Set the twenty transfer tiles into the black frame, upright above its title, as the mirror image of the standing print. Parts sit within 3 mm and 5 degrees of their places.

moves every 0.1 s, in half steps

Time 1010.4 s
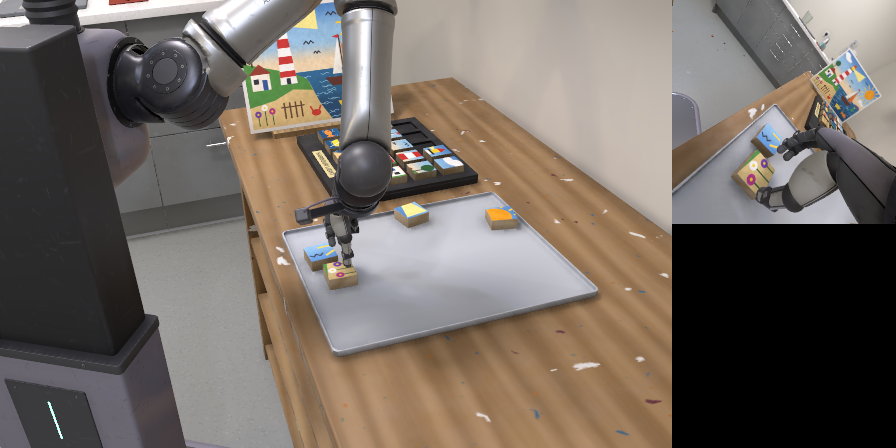C530 R495633465500600501474500597046t512510605i520568605m505569605r492534555e502530485

hold
hold
hold
R499500503
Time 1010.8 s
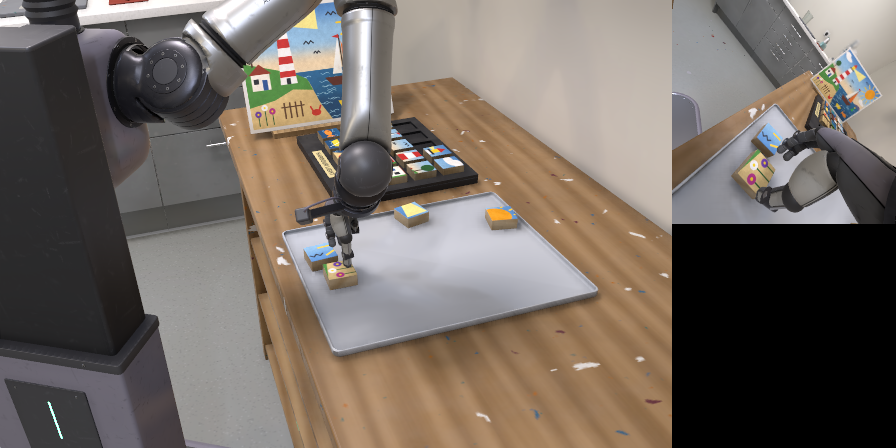C530 R495633464500600500474500597046t512510605i520568605m505569605r492534555e502530485

hold
hold
hold
R500516500500502500500t500498500i500503500m500502500
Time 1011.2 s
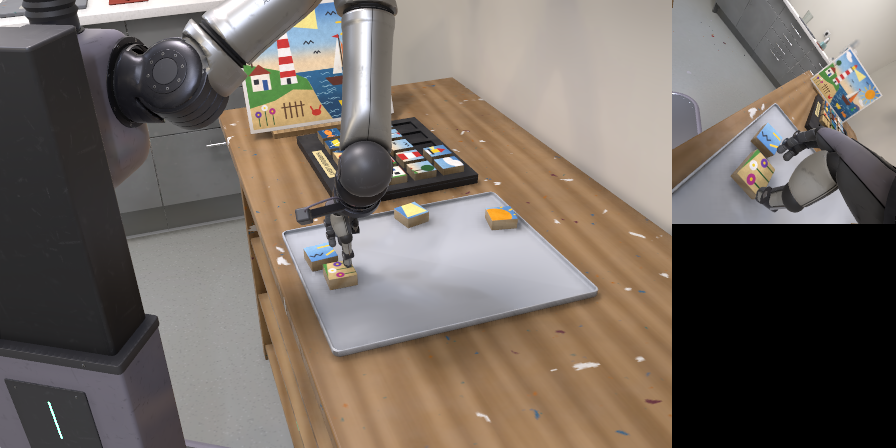C530 R495634465500600500474500597046t512510605i520568605m505569605r492534555e502530485

R501532502
R500542500
R500538500500502500500
R498530501
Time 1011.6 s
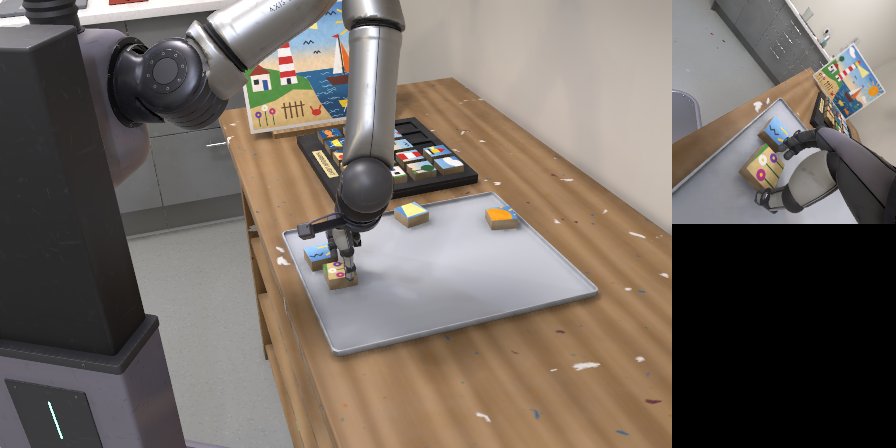C530 R496640465500600500475500597050t512508605i520571605m505571605r492534555e505534482

R498520501
hold
hold
hold
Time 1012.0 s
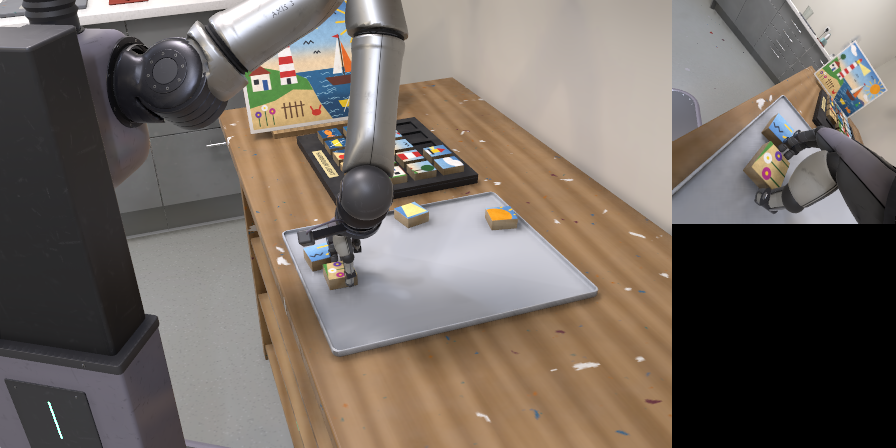C530 R496642465500600500476500597050t512508605i520571605m505571605r492534555e506535481

hold
R498500501t500504500i500495500m500496500
R498502501t500505500m500495500
Rt500505500i500495500m500495500
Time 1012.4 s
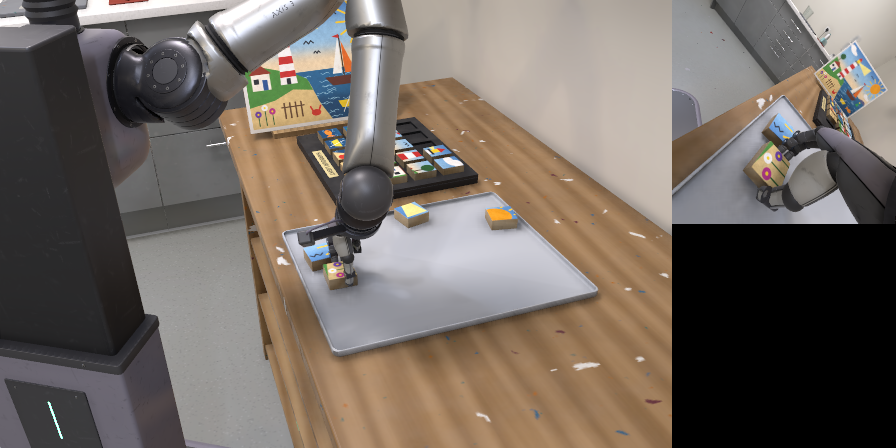C530 R496642465500600500476500597043t513511605i520567605m505567606r492534555e506536481

R498500501t500504500i500496500m500496500
R498494501t501515497i499493499m500493498r500500499
R498488501t503532491i499485497m500485495r500500497
R498472501t504540485i498480495m500481493
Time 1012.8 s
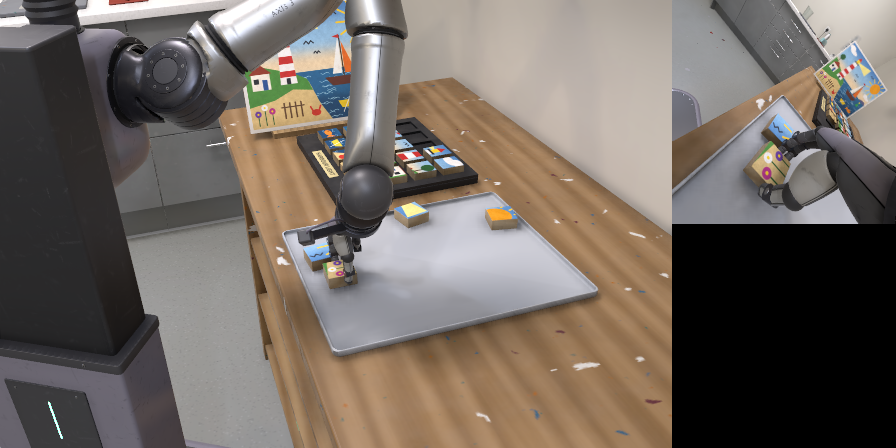C530 R496641465500600500476500597038t513514604i520565605m505565605r492534553e506535481

R499456503t503534488i499483496m500483494
R510444505500510500500t502531490m499484495r500500498
R526440511499522498500t502524494i499487498m499487497r500500498
R562448522499548498500t501518497i499490499m499490498r500500498e465460523
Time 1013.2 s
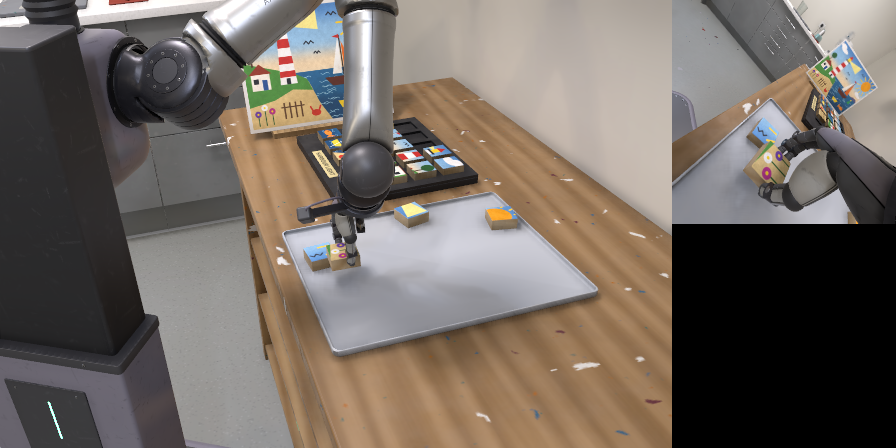C530 R498633466500600500482500598038t513514604i520565605m505565605r492534551e502530485

R595458536496570498500t501513498i499493500m500493499r500500498e464462521
R621472555496588498500t500510499i499494500m500494499r500500498e463466524
R632482574498598497500t500508499i500496499m500496499r500500498e460470533
R625490600498604497500t500506499i500497499m500497499r500501499e451472546
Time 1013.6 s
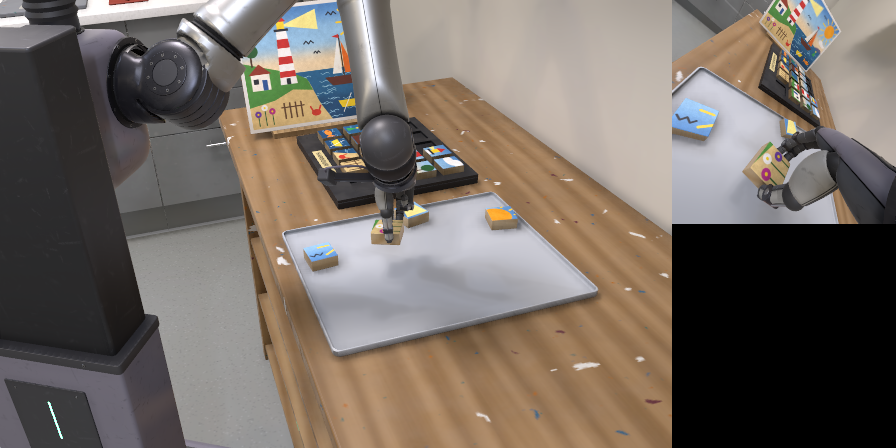C530 R517629474501600497529503596040t512512605i520565605m505565605r492534549e496525490

R612494625498606497500e439472561
R581496647496608498500t501511499i499495500m500495499
R547496660496608498500t501517497i499492499m500492498
R502498661496608501500t502524495i499489498m500489497r499501499
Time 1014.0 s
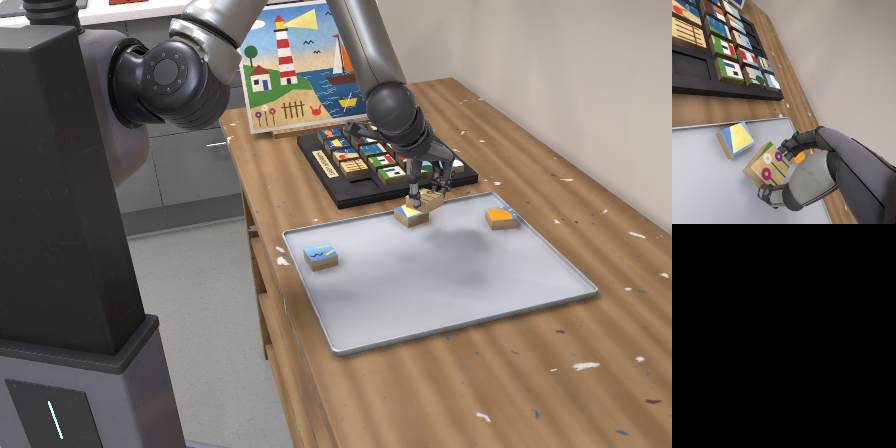C530 R531628497500600495578504563039t512513604i520565605m505565605r492535548e484520501

R461500649496608501500t502522495
R424502621497606502500t502521496
R400502591497606502500t501519497i499491499m500491498
R389502560498606504500t501517497
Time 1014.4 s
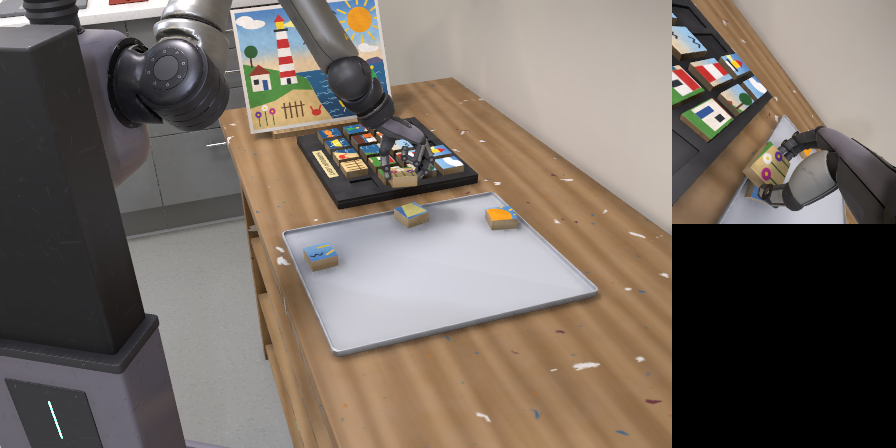C530 R523628515496600494599505515039t512513605i520564605m505565605r491536547e460522518

R394500538498606504500t501516497i499493499m499492498
R409500528498606504500t501513498i500493499m499493499
R429500530499606506500t501512498i500494499m500494499e450518516
R451502539499606506500t501511498e505510508
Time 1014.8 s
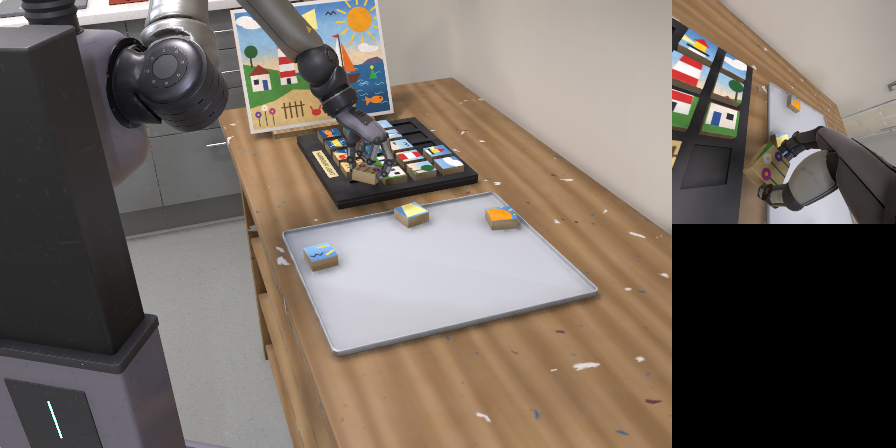C530 R506629522490599498587508451039t512513605i520565605m505565605r491536547e442526524

R472502549499606506500i499495499e548508507
R489504557498602504500e562522515
R499506560499596503500t501515498i499493499m499493498
R499512550499578503500t501517497i500492499m499492498
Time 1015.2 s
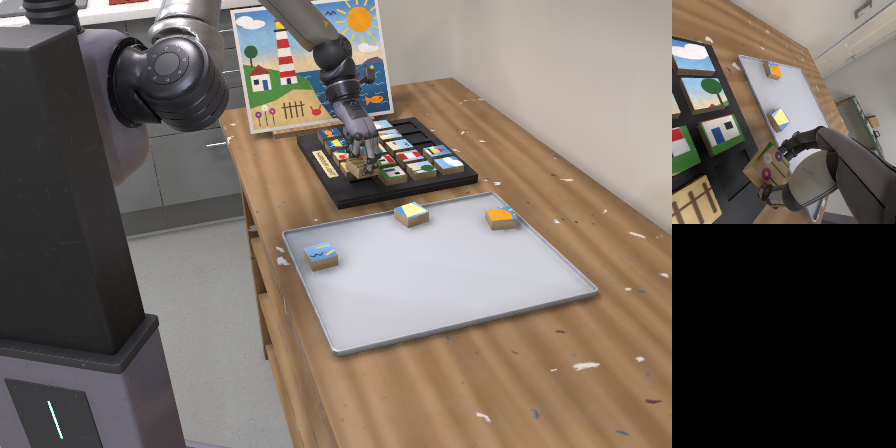C530 R504630532488599504547509412039t513513604i520565605m505565605r491536547e449529526

R501514538501556502500t502519497i500491499m500491498
R500512522501532502500
Rt501518497
Rt501516497i499492499m499492498
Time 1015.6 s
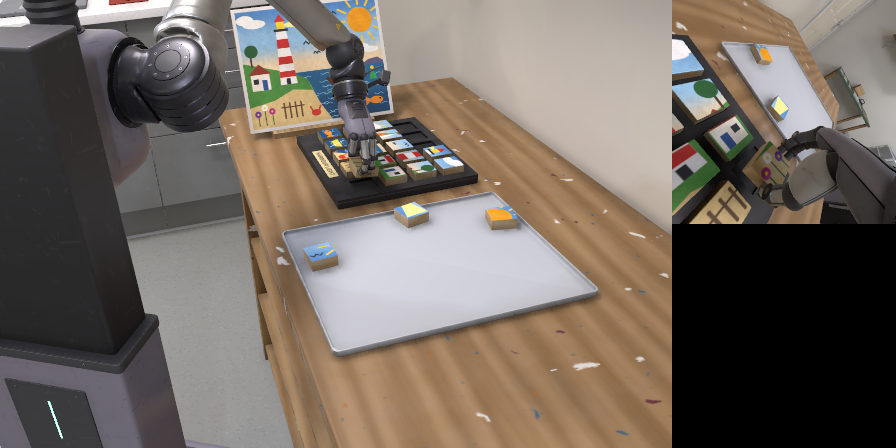C530 R504632536488599506529509405039t513513605i520565605m506565605r491536547e454533528

Rt501514498i499493499m499493498
Rt501513498
Rt501512498i499494499m500494498
Rm500494499
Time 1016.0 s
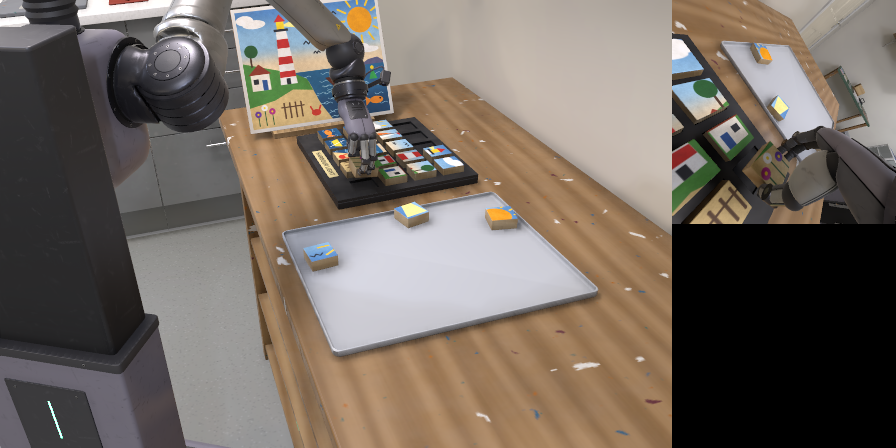C530 R504632536488599506529509405039t513513605i520565605m505565605r491536547e454534528

Rt500513498
R496498498t500515498i500493499m500493499
Rt501516497i500492499m500492498
hold
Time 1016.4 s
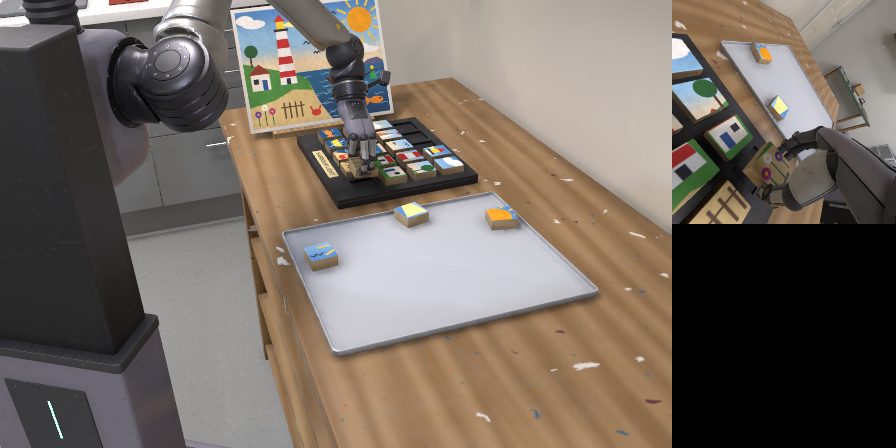C530 R504632536488599506529510405039t513513604i520565605m505565606r491536547e454533528

hold
Rt501515498m500493498
hold
Rt501514498i499493499
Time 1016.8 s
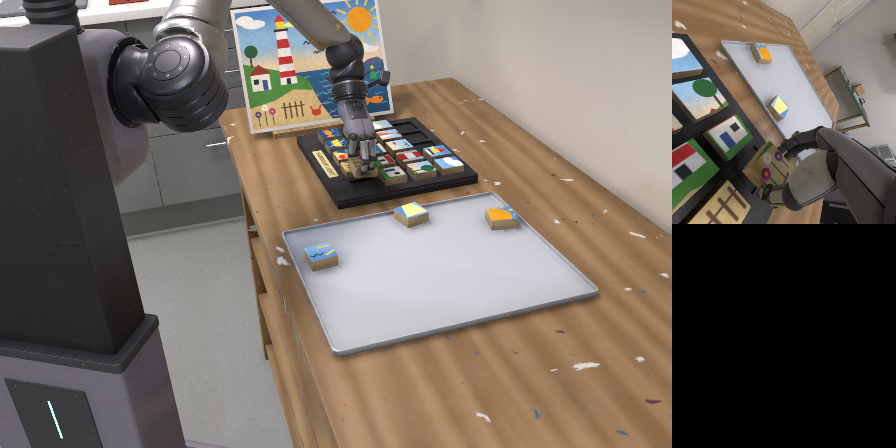C530 R504632536488599506529510405039t513513605i520565605m506565605r491536547e454533528

R499506498t501513498
R496522498501502497500i499494499m499494499
R496534498
R496534498
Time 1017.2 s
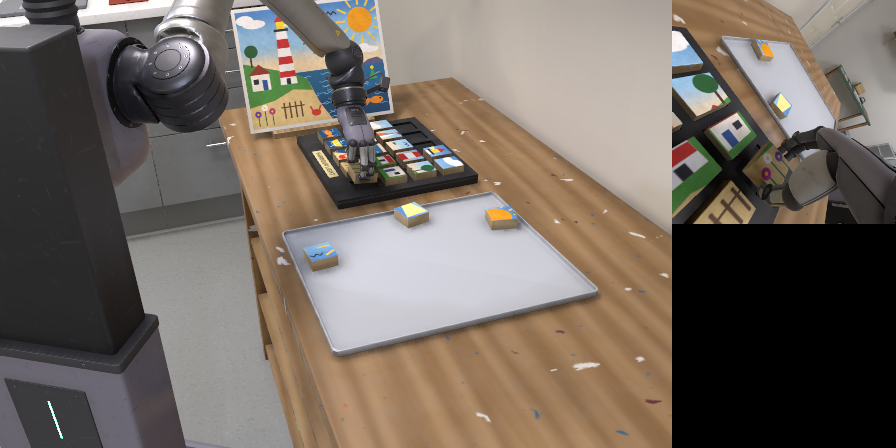C530 R504635535489599506529509405039t513513605i520565605m505565606r491536547e455535529

R497524499
R501514497t501514498i500493499m500493498
R503506498
R505504497498500497500
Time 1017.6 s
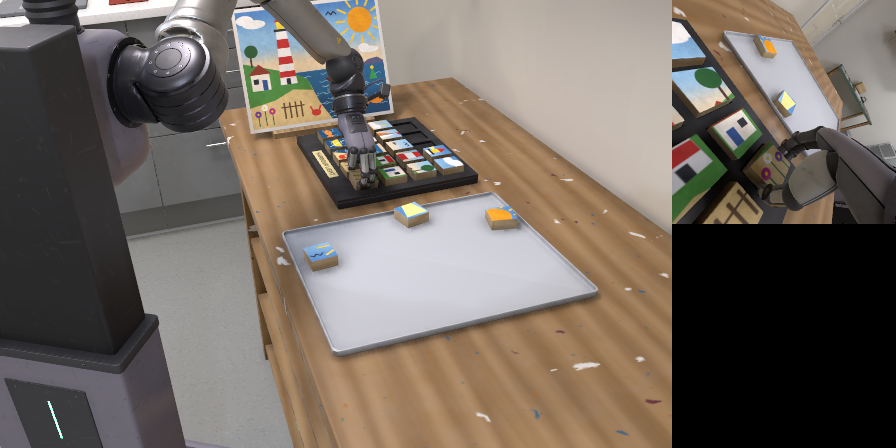C530 R504638535489599506528509405039t513513605i520565605m505565605r491536547e455537530

R502504496495500489500
R496508501489500479500
R491510501488500477500e465526516
Rt501516497m500494499
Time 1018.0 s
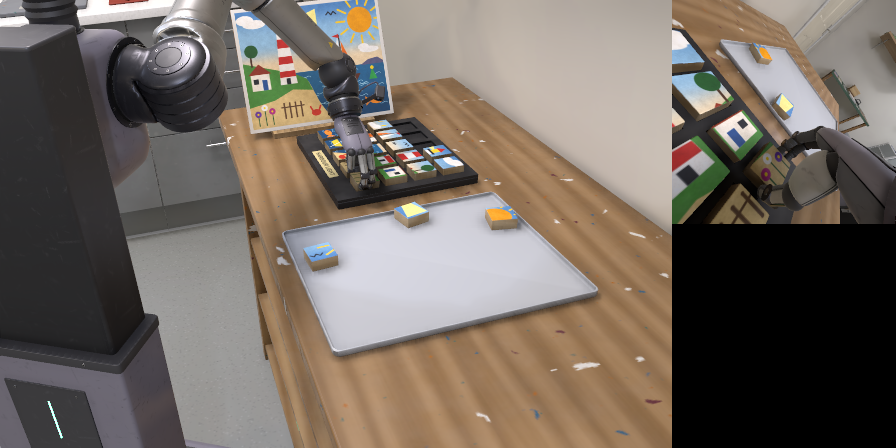C530 R504640535499600501529501404039t513512605i520564605m505564605r491536547e451541532

hold
R497500499
hold
hold
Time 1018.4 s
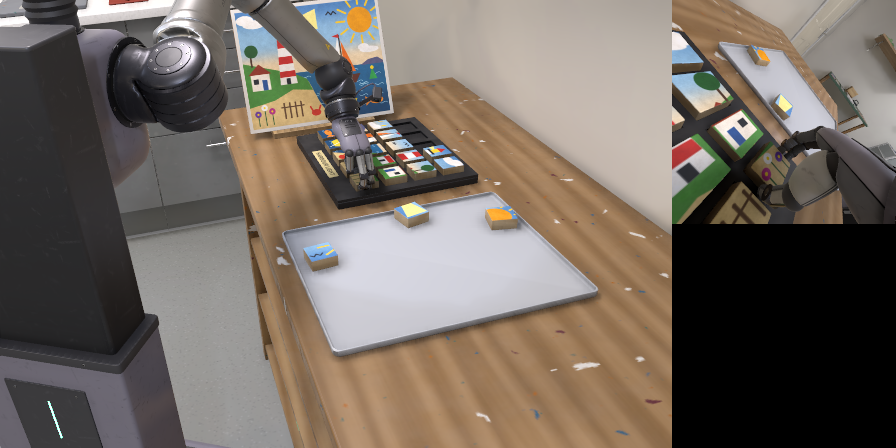C530 R504640535501600500529500404039t513513604i520564605m505564605r491536547e450542533

R497498499t500511498i499495499m500495499
R496498501t500504500i500498500m500498500
R496494501t500499500i500501500m500501500
R496488501t500498500i500502500m500502500
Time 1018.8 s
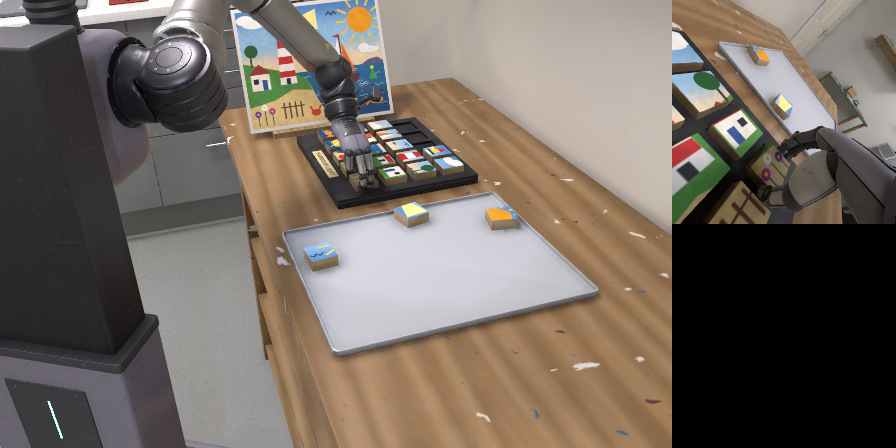C530 R504640535501600500529500404042t513511605i520566605m505566606r491536547e450542533

R497474499t500497500i500503500m500503500
R499458498e500468486
R499442498e504452476
R497436499t501500500i500501500m500501500r500499503e503450475
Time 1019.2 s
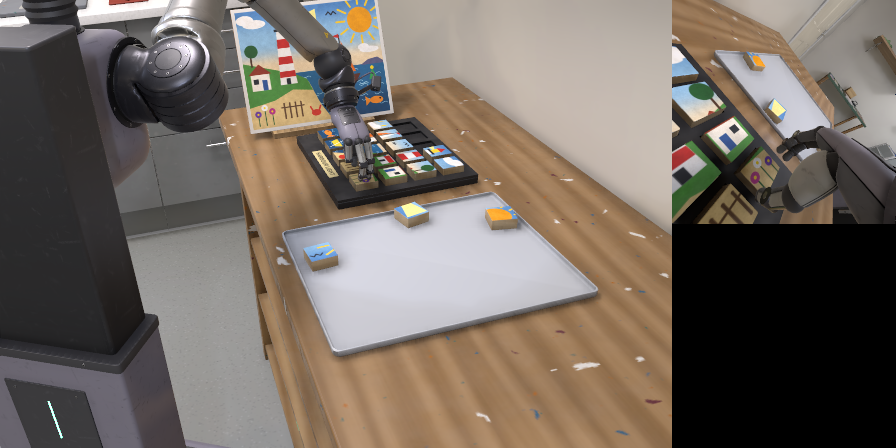C530 R504633535501600500529500404047t513509605i520568605m505568606r491536547e450537531

R497450499t500501500r500499504
Rr500499505
Rr501499504
R500496500r501499504
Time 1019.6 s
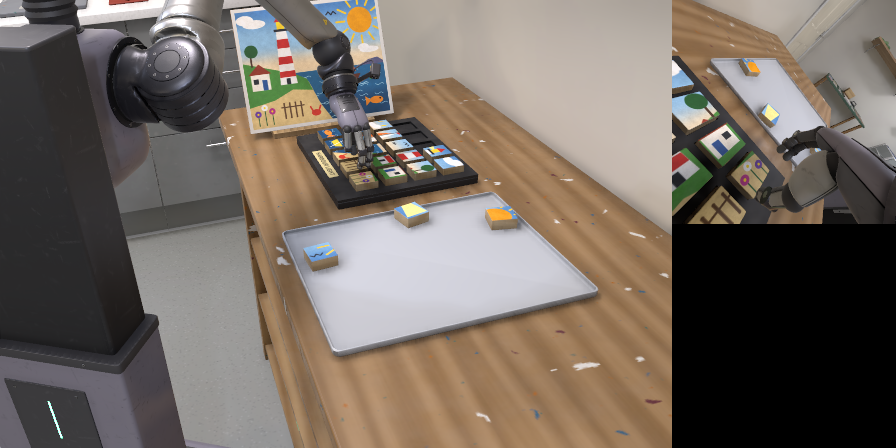C530 R504628535500600500529500404046t513510604i520568605m505568606r492534553e450533528

hold
hold
hold
B501500500
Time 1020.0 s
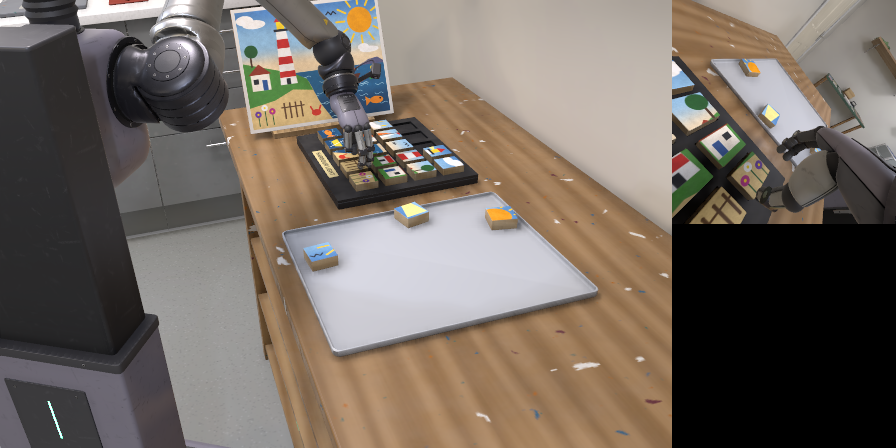C530 R504628535501600500529500404046t513510604i520568605m505568606r492534555e450533528

B506504500
B516510500
B527517500
B538523500
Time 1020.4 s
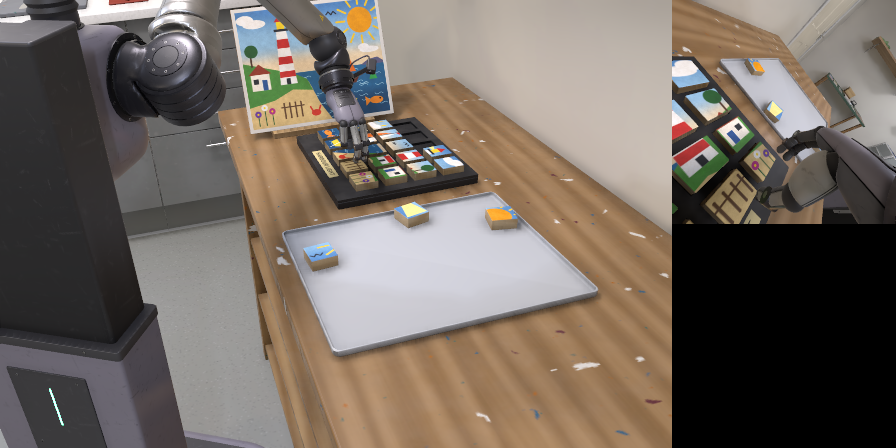C530 R501628544500600501529500404046t513510605i520568605m505568606r492534555e448533535

B546528500
B552532500
B554533500
B554533500
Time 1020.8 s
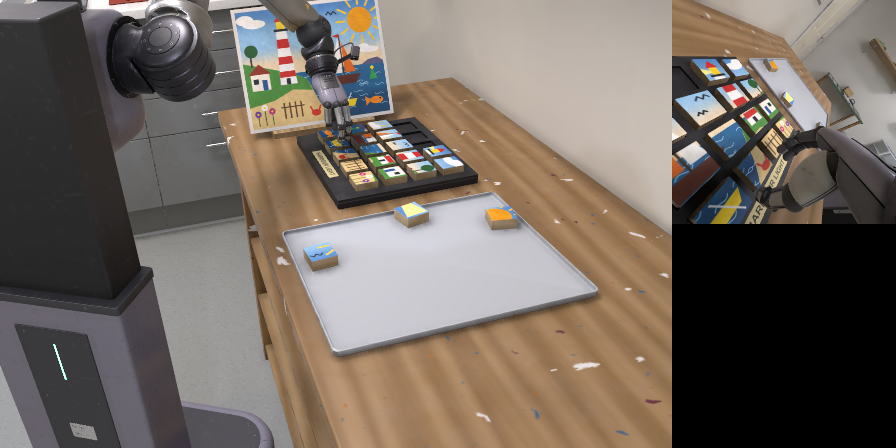C530 R495628566501600500529500404046t513510605i520568605m505568606r492534555e441533559

B551531500
B546528500
B538523500
B528517500
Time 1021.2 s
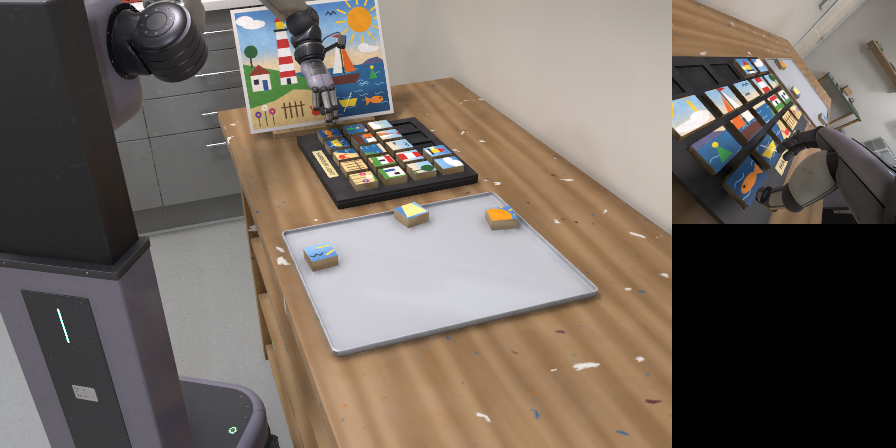C530 R488628591501600500529500404046t513510605i520568605m505568606r492534555e434533581

B516510500
B506504500
hold
hold
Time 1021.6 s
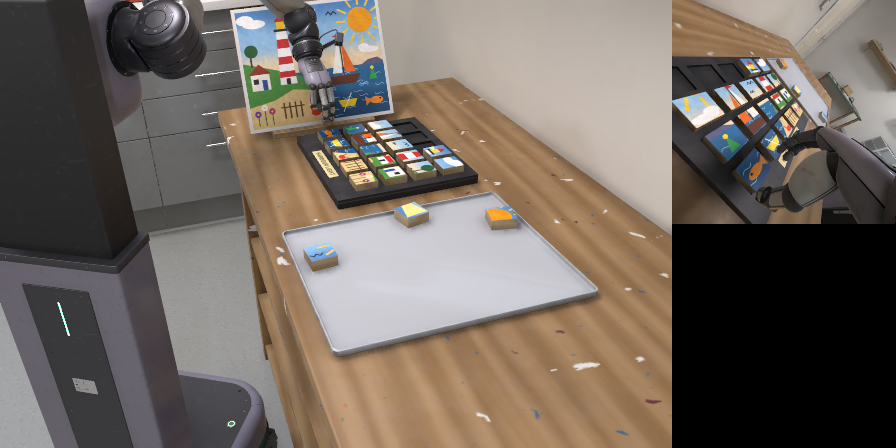C530 R487628593501600500529500404046t513510605i520568605m505568606r492534555e433532586

hold
hold
hold
hold
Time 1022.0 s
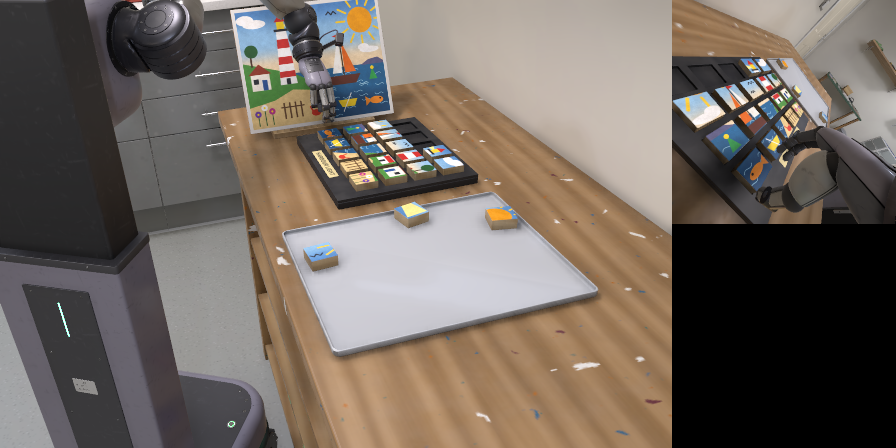C530 R487628593501600500529500404046t513510605i520568605m505568606r492534555e433533586

R498498482500506500500
R498498461500514500500
R498498423500530500500
R497498385500542500500
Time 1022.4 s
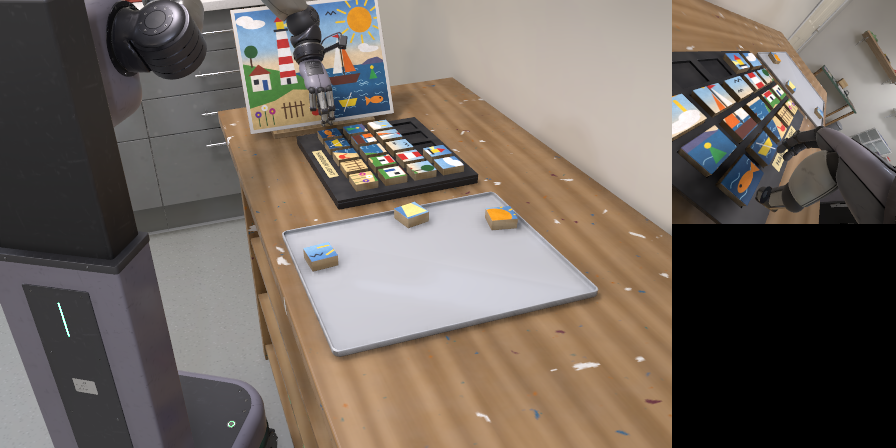C530 R487628588500600500522500403046t513510605i520568605m505568606r492534555e434531585

R497498356500554500500
R498498339500560500500
R495498331500564500500e564470466
R496500329500564500500e575474461
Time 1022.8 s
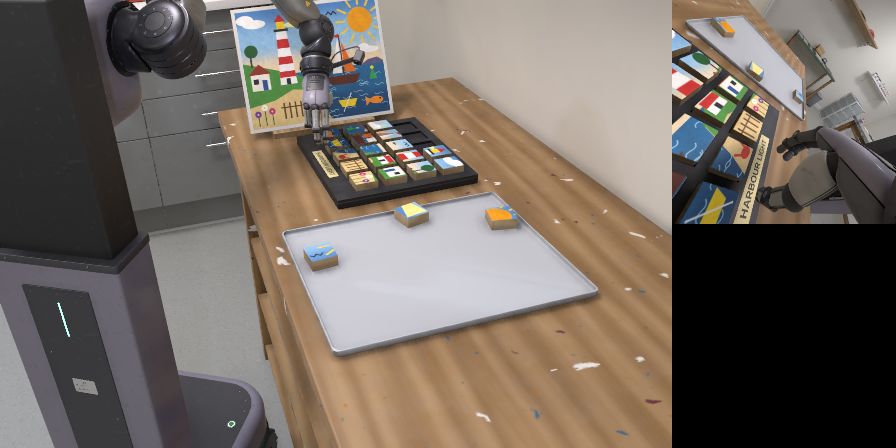C530 R487628560500600500486500401046t513510605i520568605m505568606r492534555e440527581

R494500330500564500500e583480455
R494500330498564501500e590488451
R494498330498564501500e597494444
R494498330498564501500e603500435
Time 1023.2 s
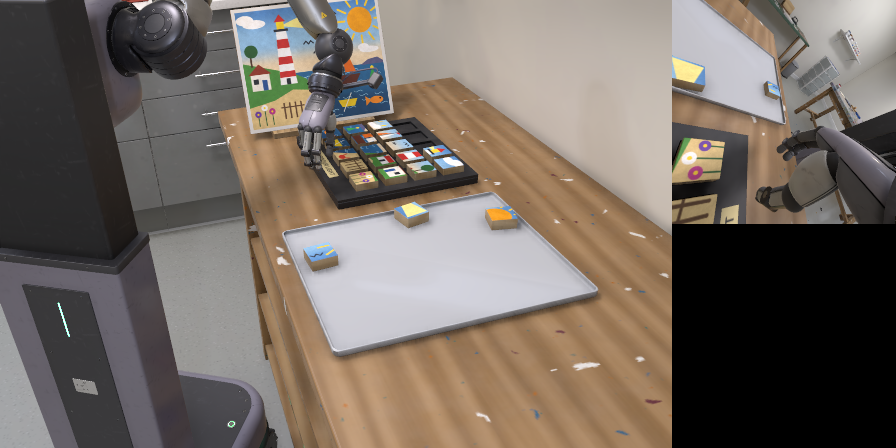C530 R487628533500600501452500412046t513510605i520568605m505568606r492534555e455524573

R494498330500564500500e607506423
R495500331499564498500e607512411
R494502330497564499500e607520400
R495504331497562499500
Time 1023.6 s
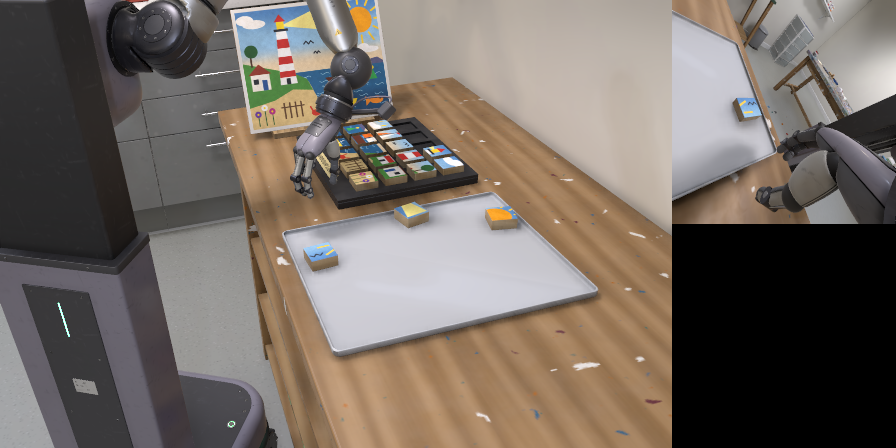C530 R486629509500600501427501432046t513510605i520568605m505568606r492534555e472525559

R496510336498560501500
R497516345498556501500
R496524376498546501500
R497526411497532499500
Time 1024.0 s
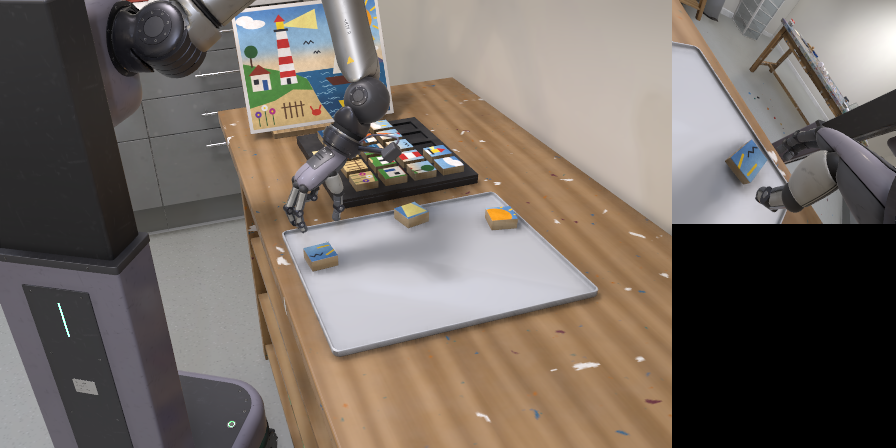C530 R486632482499600501408500461046t513510605i520568605m505568606r492534555e486532541

R496520450499518498500
R497510478499508498500
hold
hold
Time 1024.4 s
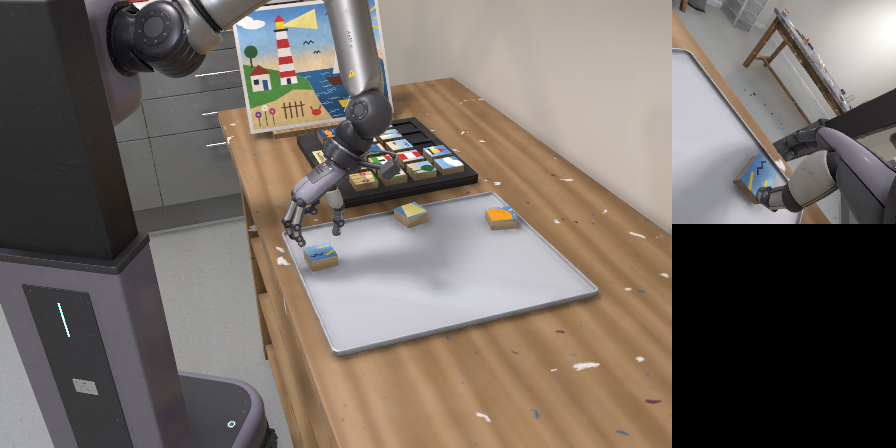C530 R486634477500600500406500466046t513510605i520568605m505568606r492534555e490536535

hold
hold
hold
R499498503
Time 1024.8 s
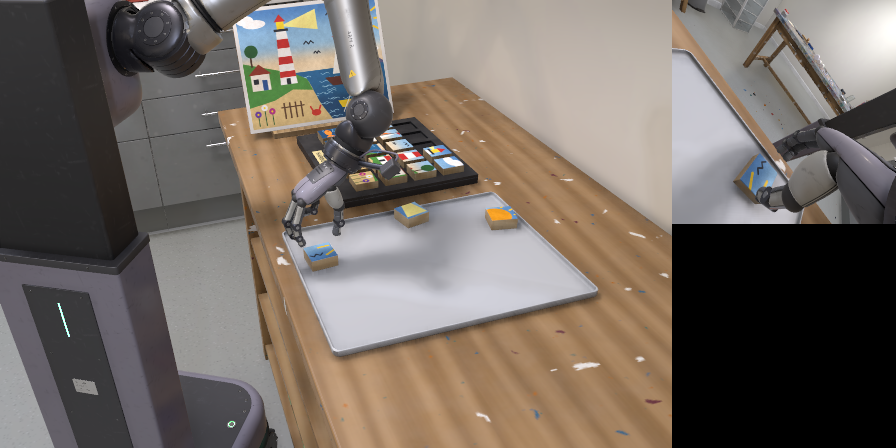C530 R486634477500600500406500466046t513510605i520568605m505568606r492534555e490536535

R501498504
hold
hold
hold
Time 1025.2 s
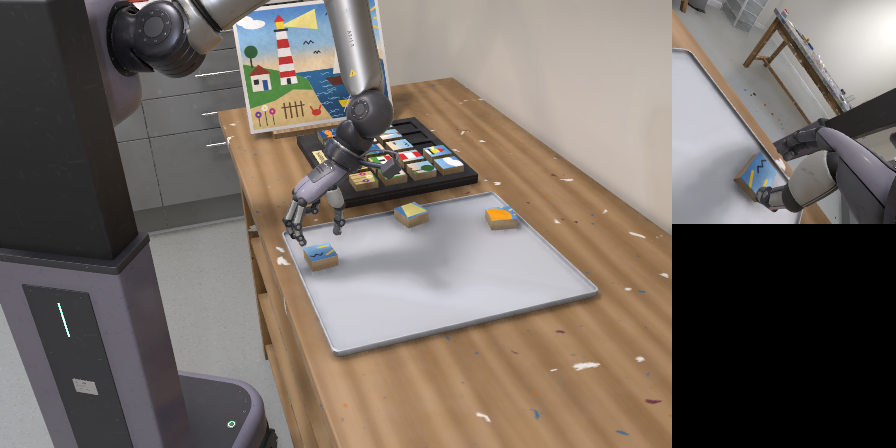C530 R486634477500600500406500466046t513510605i520568605m505568606r492534555e490536536

R498516501t500498500i500503500m500503500
R498532501e511516483
R498542501
R498540501
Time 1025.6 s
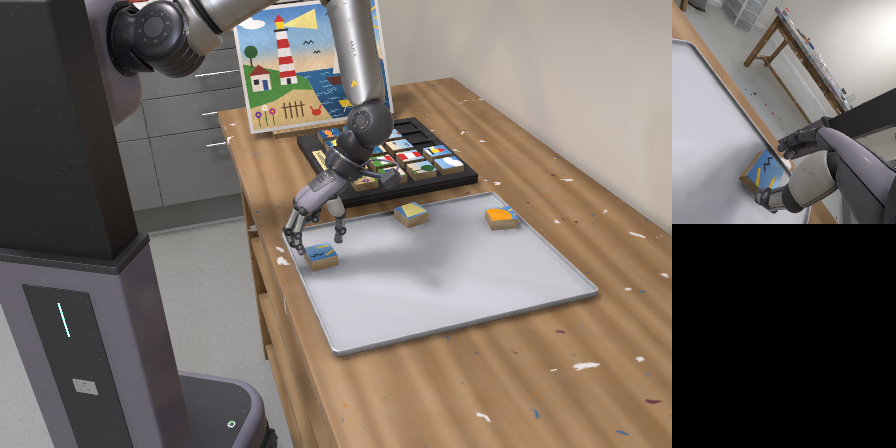C530 R486639477500600500406500466050t513508604i520571605m505571606r492534555e491538534

R498530501
R497520502
hold
hold
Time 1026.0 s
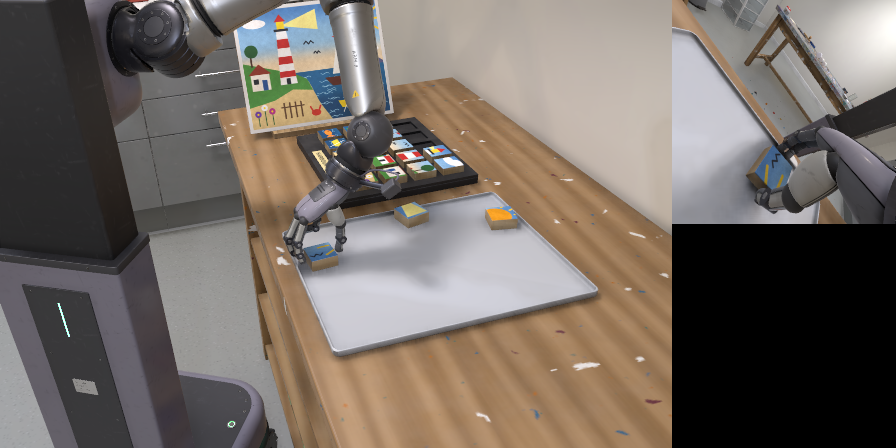C530 R486642478500600500406500466051t513508604i520571605m505571606r492534555e492540532

hold
hold
R500500500500498500500t500505500i500495500m500495500
hold
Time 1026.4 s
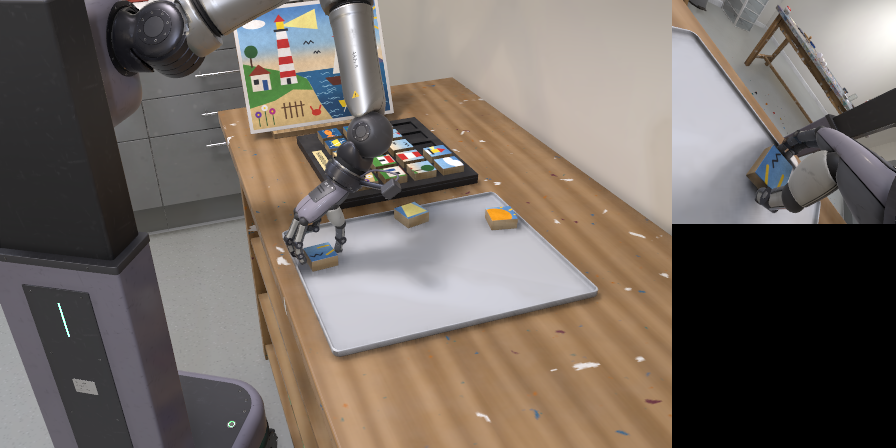C530 R486642478500600500406500465046t513510605i520569605m505569606r492534555e492540532

R498502501t500505500i500495500m500495500
R498500501t500501500i499499500m500499500
R498496501t501517497i499492499m500492498r500500499
R498488501t503533490i498484497m499484495r500500497
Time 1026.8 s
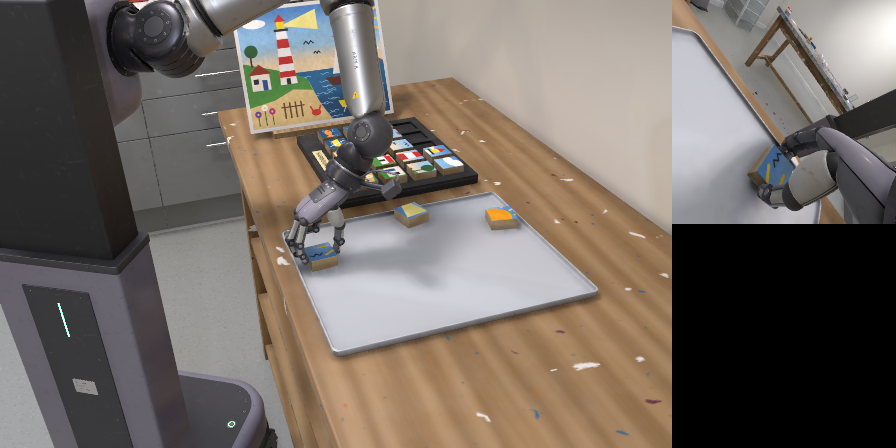C530 R486642477500600500406500465039t513514604i520566605m505566605r492534555e492541532

R498472501t504541484i498479495m499480493
R499456503t503534488i499482496m499482494
R505444518500494500500t502531490m500483495r500500498
R513440539500486500500t501524494i499486498m500486497r500500498
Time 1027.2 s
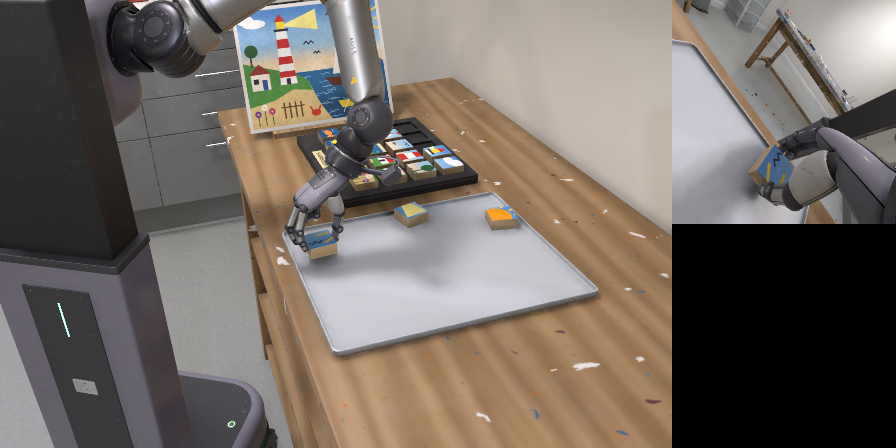C530 R487636479500600500407500463038t513515604i520565605m505566605r492534552e491537535

R530446576502472499500t501518497i499489499m500490498r500500498e456450564
R546456611503458498500t501513498i499492499m500492498r500500498e445452581
R559470638504446499500t501510498i500494499m500494498r500500498e441460589
R565482656504440499500t500508499i500496500m500496499r500501498e440472591
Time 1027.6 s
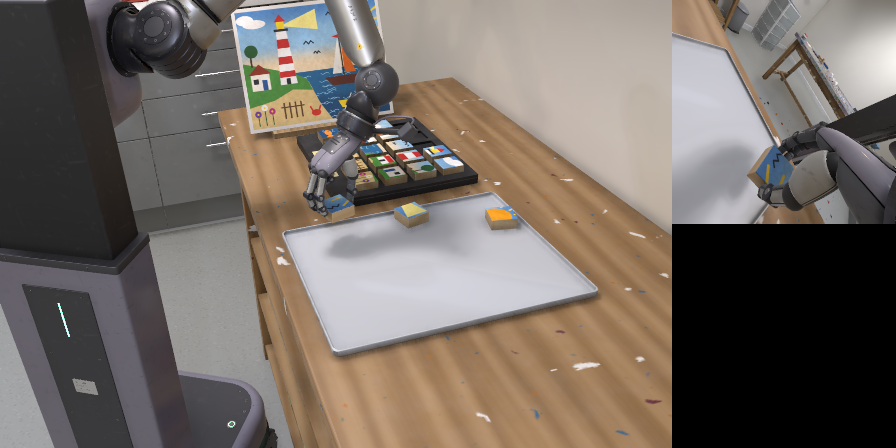C530 R493629493501600502415501447039t512513605i520565605m505565605r492534549e483529547

R568492663504438499500t500507499i500497499m500497499
R569496665506436498500t500510498i499495499m500495499
R569498665507436500500t501515498i499493499m500493499r499501499
R567498666507436500500t502520496i499491499m500491498e462508558
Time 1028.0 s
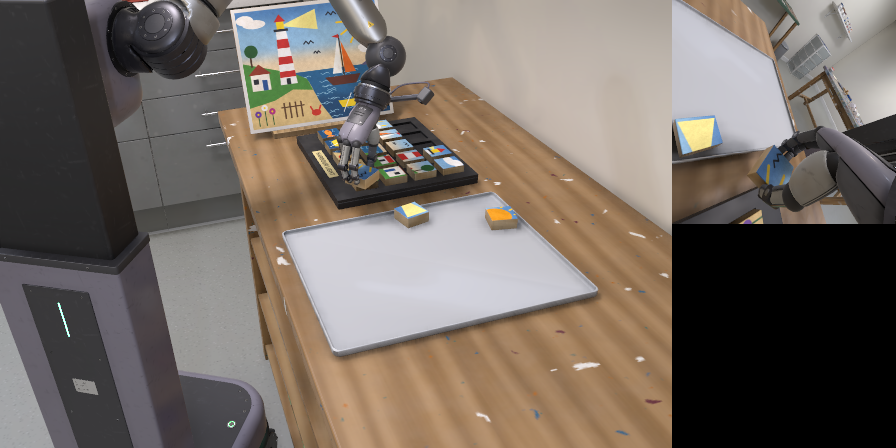C530 R506628523499600505443503418039t512513604i520565605m505565605r492535548e474528561

R567498666507436503500t502523495i499489498m500489497e469516551
R569498665507436503500t502521495e477522546
R570498667507436503500t502520496i499490499m499490498e484530541
R570500667507436503500t502518497i499491499m499491498e492538539
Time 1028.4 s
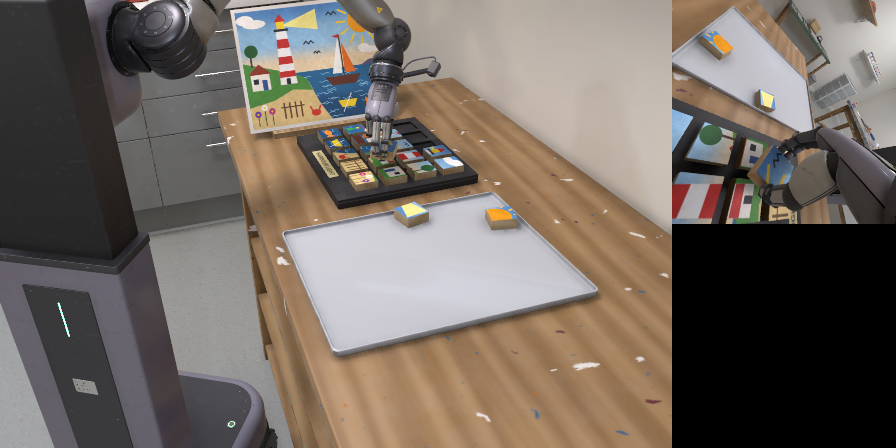C530 R517628550495600507476505403039t512514604i520565605m505565605r491536547e469531569

R570500667507436503500t501517497r500501499e500548536
R568502663507438503500t501515497i500492499m500492498e507558533
R568506659505440504500t501513498i500493499m500493499e513570527
R563508648504444502500t501512498i500494499m500494499e520578523
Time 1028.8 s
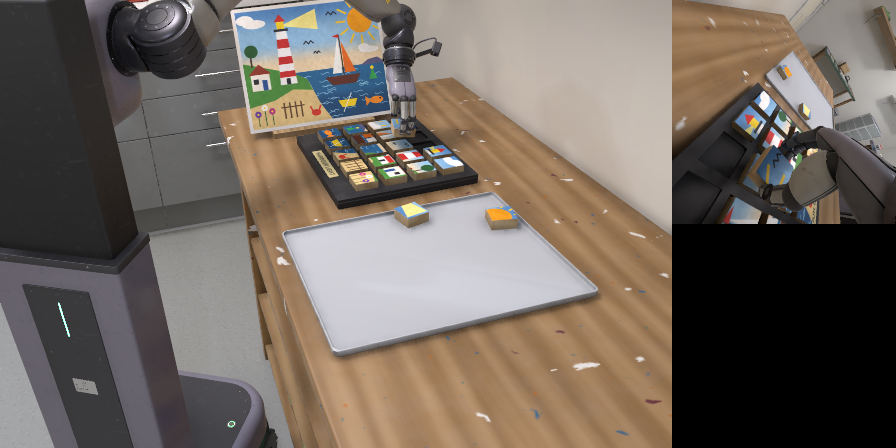C530 R529629576490599507510508401039t512513604i520565605m505565606r491537546e470540575

R550514618504454502500
R536516584503466501500
R521512546
Rt501514498
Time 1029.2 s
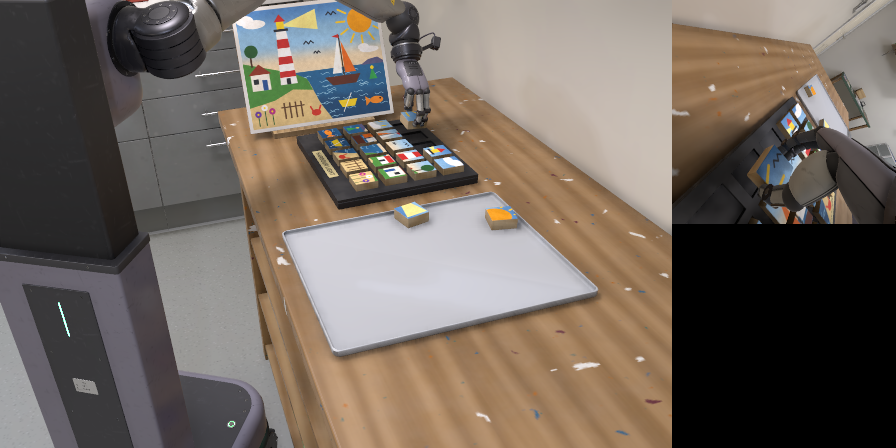C530 R535632590488599506528509404039t513513604i520565605m505565606r491537546e473551577

Ri499493499m500493498
hold
hold
Rt501515497m499493498
